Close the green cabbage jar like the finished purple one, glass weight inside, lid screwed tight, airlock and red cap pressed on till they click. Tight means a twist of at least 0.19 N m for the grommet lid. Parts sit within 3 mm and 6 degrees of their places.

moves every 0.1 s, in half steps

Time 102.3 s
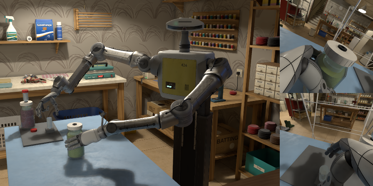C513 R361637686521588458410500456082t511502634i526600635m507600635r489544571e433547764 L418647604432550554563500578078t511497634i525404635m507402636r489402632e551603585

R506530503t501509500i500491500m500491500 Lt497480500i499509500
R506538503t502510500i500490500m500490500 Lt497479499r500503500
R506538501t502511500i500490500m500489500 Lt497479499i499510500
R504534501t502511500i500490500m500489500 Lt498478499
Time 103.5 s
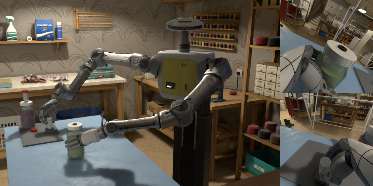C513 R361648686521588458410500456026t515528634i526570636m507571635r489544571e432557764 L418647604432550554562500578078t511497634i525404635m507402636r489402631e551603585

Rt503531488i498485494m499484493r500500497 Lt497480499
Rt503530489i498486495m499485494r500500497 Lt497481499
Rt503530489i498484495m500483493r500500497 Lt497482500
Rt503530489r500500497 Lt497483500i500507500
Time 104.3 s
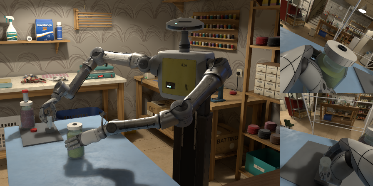C513 R361645686521588458410500456023t515529634i526568635m508570635r489545562e432555764 L417647604432550554562500578079t511498633i525404635m507402635r489402631e551603585

R524448475500510502500t503531489m498484494 Lt497486500i499505500
R539446453500516500500t503530489r500501498 Lt497486500
R552442434500522500500t503530489r500501499 Lt497487500m499504500
R559442423500524500500t503530489 Lt497487500
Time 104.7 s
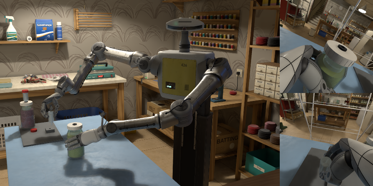C513 R367636677516588456406500467023t515529634i526569635m506570635r489546560e434547764 L417647604432550554563500578079t511498633i525404635m507401635r489402631e551602585

R562440420500522500500t502529489 Lt497487500
R560438419500522500500t502529489i498486495 Lt497487500
R562442420500522500500t502529490m500485494e487502478 Lt497487500m500504500
R562444420502522500500t502529490e481522477 Lt497487500
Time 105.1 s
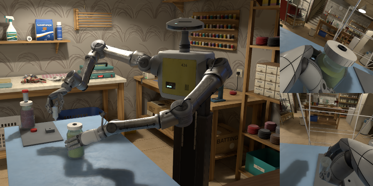C513 R380622657507588454401500485023t515529634i526569635m506570635r489546560e433543762 L418647604432550554563500578079t511498633i525404635m507401635r489402631e551603585

R562446416502520500500t502529490i497486496e474540470 Lt497487500
R564450416502520500500t502528490 Lt497486500
R564452414500520502500t502528490 Lt497486500
R565456412500518500500t502527491 Lt497487500
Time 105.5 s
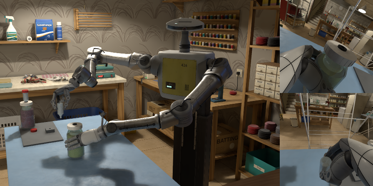C513 R393612639499589454400499501023t515529634i525569635m507570635r489546560e427552753 L418647604432550554563500578079t511498633i525404635m507401635r489402631e551603585

R565462410500516500500t502527491i498487496m499486494 Lt497487500
R567466408500516500500t501526491 Lt497487500
R570472407502514500500t501526491e471566375 Lt497486500
R569480409502514500500t501525492e480554368 Lt497486500
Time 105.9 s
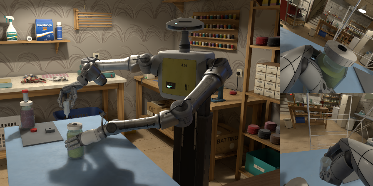C513 R407605620494589455401499511024t515529634i525569635m506570635r489546560e420567731 L417647604432550554563500578079t511498633i525404635m507401635r489402631e551603585

R569488413500514500500t501525492e490546369 Lt497487500
R566496420500510500500t501525492 Lt497487500
R553504441500506500500t501526492m500487495 Lt497487500i500505500
R534506462500504500500t501526492 Lt497487500
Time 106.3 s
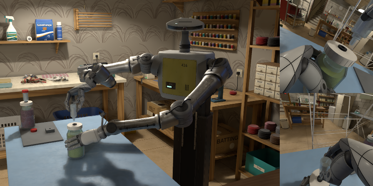C513 R418605606491589455402499519024t515529634i525569635m506569635r489546560e419575707 L417647604432550554563500578079t511498633i525404635m507402635r489402631e551603585

R516504484t501526491i499488496 Lt497487500
Rt500526491 Lt497487500
R504498501t500525492 Lt497487500
Rt500526491 Lt497488500
R502500500t500526491 Lt497488500
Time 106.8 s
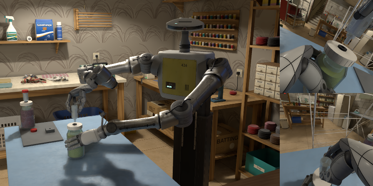C513 R419606604491589455402499519024t515529634i526568635m506570635r489546560e420577704 L417647604432550554562500578079t511498633i525404635m507402635r489402631e551603585

R500508500t500526491 Lt497488500i500504500m500503500
R500516500t500526491 Lt497488500
R502520500t500526491 Lt497488500
R504520501t500526491 Lt497488500
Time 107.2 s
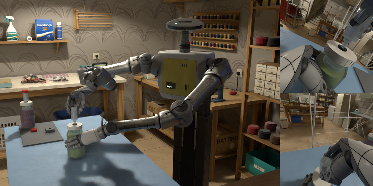C513 R419609604491589455402499519023t515529634i526569635m506570635r489546560e420578704 L417647604432550554562500578079t511498633i525404635m507401635r489402631e551603585

R504520501t500526491 Lt497488500
R504520501t500526491 Lt497488500
R502522500t500526491e502508502 Lt497488500
R504524503t500526491m500486494 Lt497488500
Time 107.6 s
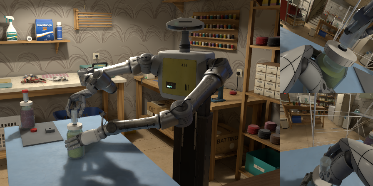C513 R419612604490589454402499519023t515529633i526569635m506570635r489546560e420580705 L418647604432550554562500578079t511498633i525404635m507401635r489401631e551603585

Rt500527490i497487495 Lt497488501
R502520500t503529490i497485495m499485494 Lt497488501m500504500
R502520500t503530489i497484495m499484494 Lt497488500i499506500
Rt503530489 Lt497483500i499508501m500506500
R502516500t503530489 Lt498474498i499514500m500509499r500505500
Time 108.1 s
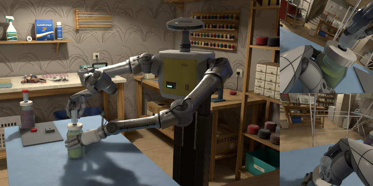C513 R419613604490588454402499519023t515530633i526569635m507570635r489546560e420580705 L418647604432550554563500578079t511497634i525403635m507401636r489401631e551602585

R502508500t503530489 Lt498473498
R502500500t503530489 Lt498474498
R504494501t503531489 Lt498476499i499512500m499508500
R504492501500500500500t503530489 Lt497478499i499510500m499506500
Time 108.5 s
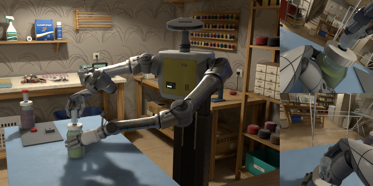C513 R419612604491589455402499519023t515529633i526569635m507570635r489546560e420580705 L418647604432550554562500578078t511497634i525405635m507402635r489402631e551603585

Rt503529490i497485495m499485494 Lt497481500i500508500m499505500
Rt503528491i497486495m499486494 Lt497483500i500507500m500504500
Rt502527491i498487495 Lt497484500i500506500
R504494503t502526491 Lt497483500
Rt501517495i499491497m500491496 Lt497482500
Rt500504499i499498499m500498499 Lt497482500
Rt500499500i499500500m500501500 Lt497482500
Ri499501500 Lt497482500
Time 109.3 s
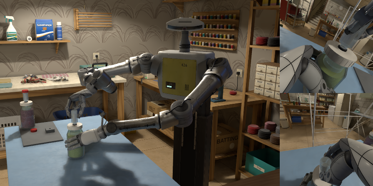C513 R419612604491589455402499519026t515528634i526570635m506571635r489546560e420580705 L417647604432550554562500578078t511498634i525405635m507402636r489402631e551603585

Rm500501500 Lt497482500
Rt500500499i500501500 Lt497482500
Rt500497500i500503500m500503500 Lt497482500i499507501
Rt499493500i500508500m500507500r500498504 Lt497482500
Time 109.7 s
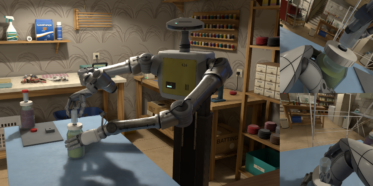C513 R419612604491589455402499519031t515525633i525573635m506574635r489546560e420580705 L418646604432550554562500578078t511498634i525404636m507402636r489402631e551603585

Rt499491501i500511500m500510500r500499506 Lt497481500i499508500
Rt498491500i500511500m501511500r500499506 Lt498478499i499509499m500506499
Rt499494500i500508500m501508500r500499506 Lt498474499i499511500r500505501
Rr500499505 Lt498476499i500510500
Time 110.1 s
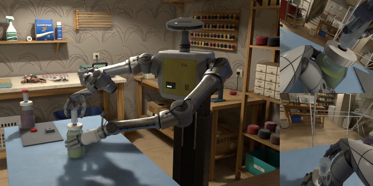C513 R419612604491589455402499519054t513516634i525586636m507586636r489544568e420580705 L417647604432550554562500578078t511498634i525405635m507402635r489402632e551603585

Rr500499504 Lt497479500i500509501r500504500
Lt497481500i500508500m499505500r500503500
R504490501 Lt497482500i499507500
R504470501 Lt497479500i499508500
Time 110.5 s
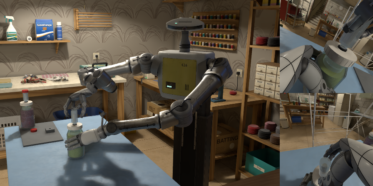C513 R419610604491589455402500519055t513515634i525587636m507587636r489543571e420579705 L417646604432550554562500578078t511498634i525405635m506402635r489402631e551603585

R500450502500502500500 Lt498478500i499509500
R495440509500504500500e494468497 Lt497478500
R482446526500508500500e494466513 Lt498477499m500506500r501504500
R456468552500518500500e495474538 Lt498476499i499511500
